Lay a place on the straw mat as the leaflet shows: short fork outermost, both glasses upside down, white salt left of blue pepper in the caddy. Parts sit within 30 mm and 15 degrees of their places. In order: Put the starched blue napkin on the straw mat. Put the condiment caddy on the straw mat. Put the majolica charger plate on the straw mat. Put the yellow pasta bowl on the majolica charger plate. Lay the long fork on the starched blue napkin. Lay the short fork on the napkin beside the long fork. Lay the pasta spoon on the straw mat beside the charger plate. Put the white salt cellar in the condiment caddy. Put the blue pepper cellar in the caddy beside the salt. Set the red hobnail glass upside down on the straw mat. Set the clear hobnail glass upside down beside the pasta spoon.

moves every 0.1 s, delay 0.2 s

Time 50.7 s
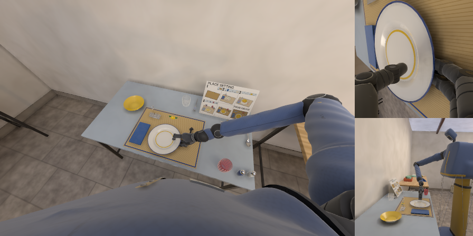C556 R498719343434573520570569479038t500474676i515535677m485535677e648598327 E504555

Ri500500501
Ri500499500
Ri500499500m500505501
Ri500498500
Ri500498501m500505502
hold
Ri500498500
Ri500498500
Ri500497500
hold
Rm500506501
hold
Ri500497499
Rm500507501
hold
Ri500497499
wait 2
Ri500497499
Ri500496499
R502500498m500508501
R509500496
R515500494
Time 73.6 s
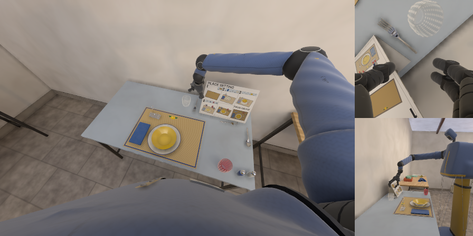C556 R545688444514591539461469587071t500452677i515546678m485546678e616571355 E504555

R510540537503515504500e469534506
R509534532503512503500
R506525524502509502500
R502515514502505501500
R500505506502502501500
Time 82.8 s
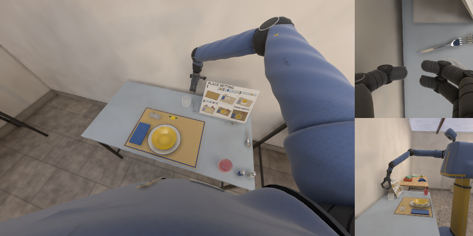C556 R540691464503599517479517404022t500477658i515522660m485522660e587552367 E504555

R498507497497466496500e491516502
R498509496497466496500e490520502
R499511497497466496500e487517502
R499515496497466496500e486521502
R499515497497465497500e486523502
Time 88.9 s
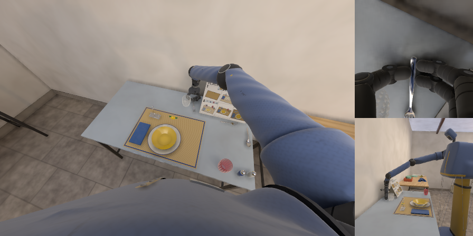C556 R540729461500600500600500504005t500485659i515512660m485512660e561589364 E504555

Rt500501498i500498498m500499499
Rt500503497i500497498m500499498
hold
Rt500505498m500499499
hold
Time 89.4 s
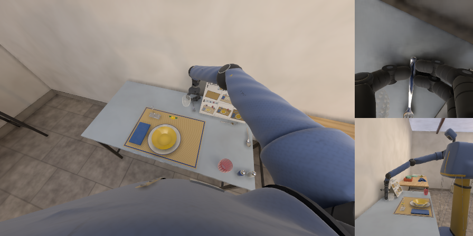C556 R540730461500600500600500504004t500484659i515511660m485510660e561589364 E504555

hold
hold
R500494497
R500490497
R501488497
R500488497
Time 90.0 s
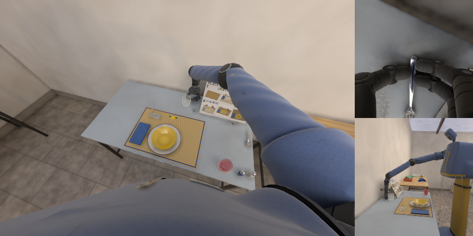C556 R540727461500600500600500504004t500485659i515512661m485511660e563587365 E504555

R500483498
R499479498
R500475497499502500500
R500473498499504500500
R500472498499506500500
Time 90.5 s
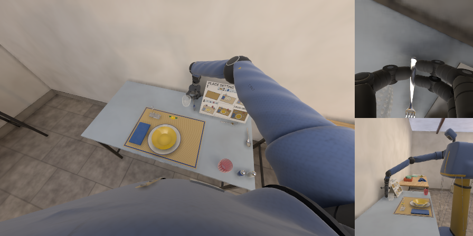C556 R540719461500600500600500503004t500485659i515511660m485511660e568578366 E504555

R499472498500506500500
R500471498500507500500
R500468498499509500500
R499458498499512500500
R499448498499515500500
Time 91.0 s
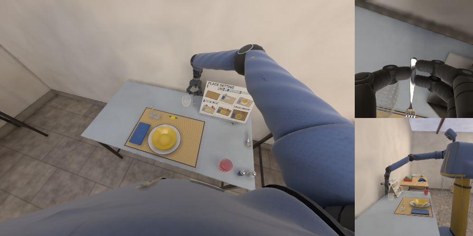C556 R540705461500600500600500490004t500485659i515511660m485511660e576568367 E504555

R500439499499517500500
R499436499499518500500
R499435498499519500500
R497436496499520500500
R493438493499522500500
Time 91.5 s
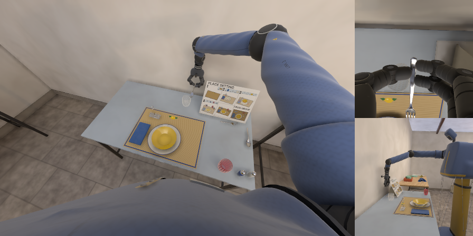C556 R540675461500600501592500461004t500485659i515511660m485511660e585550367 E504555

R488438489499524500500e502466497
R482442482499527500500e500461496
R475445476499529500500e497461496
R468453469498531500500e499471495
R464460465498532501500e497474496
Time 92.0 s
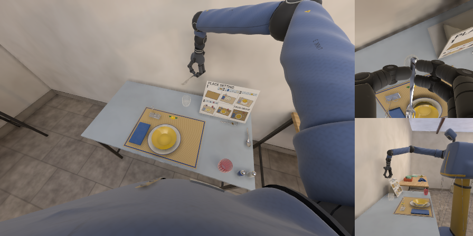C556 R532643453500600501561501421004t500485659i515511660m485511660e591530364 E504555

R460469462498532501500e494475496
R459475460499530500500e490473496
R456481457499529500500e486475497
R455485456499529500500e484476497
R454491455498529501500e481482499
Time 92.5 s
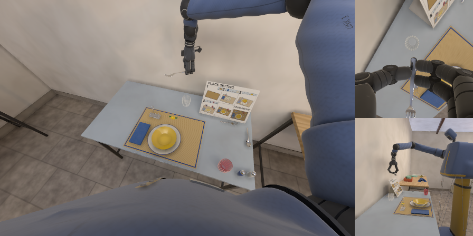C556 R514630435500600501516501401004t500485659i515511660m485511660e590514361 E504555

R453493455498528501500e484493501
R454496455499527501500e482495502
R453500454499527501500e479494502
R454502455499526501500
R453505455499526501500
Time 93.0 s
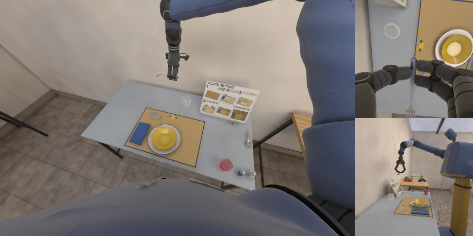C556 R489627410500600501461501408004t500485659i515511660m485511660e581506360 E504555

R454509456499527500500e472507506
R455513456499527500500e467501504
R456516457499526500500e469510506
R457521457499525501500e471524509
R459526460499524501500
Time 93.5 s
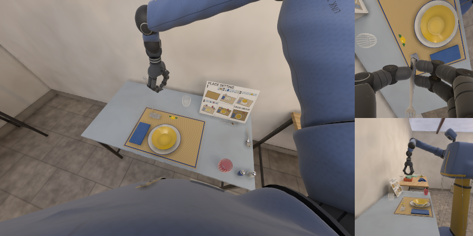C556 R468633390501600500426501433004t500485659i515511660m485511660e566509363 E504555

R461531461500524501500
R464536464500523500500
R465539466500521500500
R468545469500520500500e467541505
R472548472500518501500e470542503
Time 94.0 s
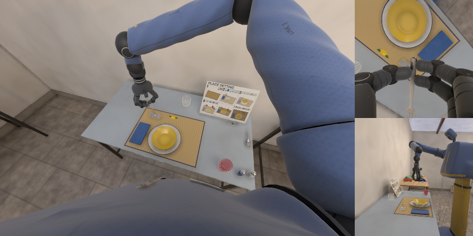C556 R449650371501600500405500469004t500485659i515511660m485511660e550527367 E504555

R475551475500516501500e474543502
R477553477501515501500
R479554479501515501500
R480554479501514500500
R481554480501513500500e475547494
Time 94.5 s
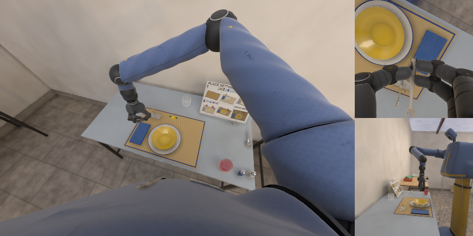C556 R436677358500600499400500499004t500485659i515511660m485511660e535550368 E504555

R481552481501513501500e479544493
R484543484501511501500e488545493
R488534487500508501500e492541493
R491529490500506500500
R492528491501506500500
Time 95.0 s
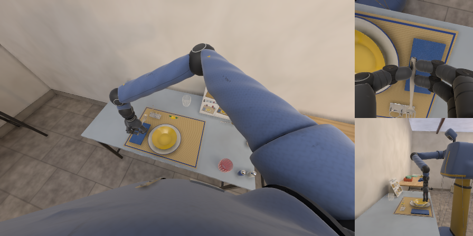C556 R428702350500600499402501519004t500485659i515511660m485511660e525572364 E504555

R493528492501505501500
R494528494501504501500
R497525496
R499521498501501500500
R500516499
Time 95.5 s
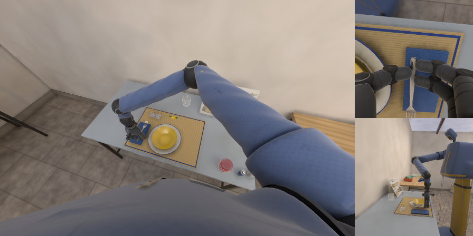C556 R424717346500600499404500527004t500485659i515511660m485511660e521585361 E504555

R500512499e501515496
R500509499e505517496
R501508499e506518496
R501505500
hold
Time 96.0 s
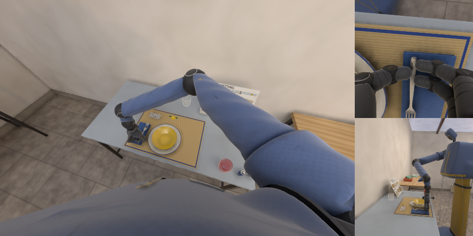C556 R424724347500600500404500528003t500485659i515511661m485511660e521593358 E504555

hold
hold
R500499499
hold
R500499500
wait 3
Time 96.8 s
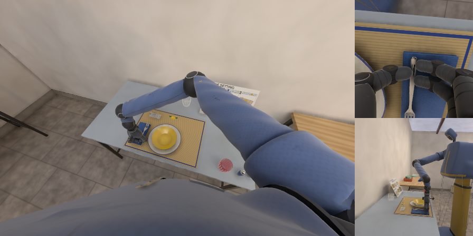C556 R424725347500600500404500528003t500485659i515512661m485511660e521594358 E504555

Rt500502498i500498499m500499500
Rt500501500i500499500m500499500
Rt500498500i500501500m500501500
Rt500497500i500503500m500503500
Rt500495500i500505500m500505500
Rt500497500i500505500m500505500
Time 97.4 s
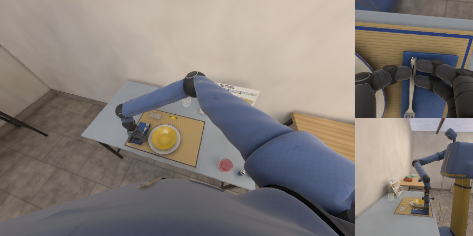C556 R424725347500600500404500528007t500483659i515513661m485513660e521594358 E504555

Ri500503499
hold
hold
Rt500501500
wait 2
R500495499
R500490499
R500486499
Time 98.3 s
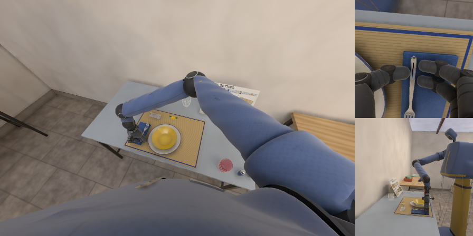C556 R424725347500600500404500528013t500482659i515517660m485517660e522594358 E504555

R501484500
R506478501
R514475503501500501500t500496500i500504500m500504500
R525476506501499501500t500487501i500512500m500513500
R535481508502499501500t500481503i500520505m500520505e538485512
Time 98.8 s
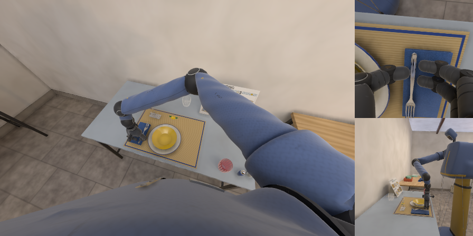C556 R427715348499600501404499527014t500481659i515518660m485518660e526588361 E504555

R546483512502499502500t500482510i500525518m500525518e550482513
R554484514503498502500t500484515i500518516m500517516
R558486515503498502500t500490513
R557488514503498502500i500502503m500502503
R558490515503498502500t500499502e564485502
